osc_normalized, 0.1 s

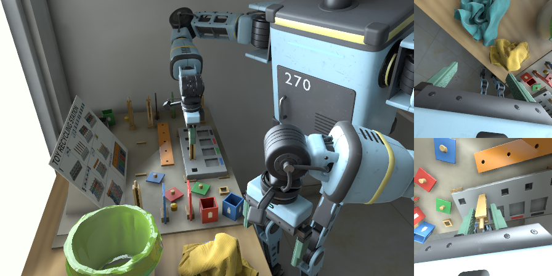R 293 -335 131, 0 1 -100, -51 -86 -1, 34. L 535 227 269, 0 0 -100, 0 -100 0, 110. Base. Camera 908 465 771, -55 -64 -54, -76 65 1

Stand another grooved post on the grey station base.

[0.001, -0.001, 0.093, 0.000, 0.000, 0.000, 0.37, 0.000, 0.000, 0.000, 0.000, 0.000, 0.000, -1.00, 0.000, 0.000, 0.000]
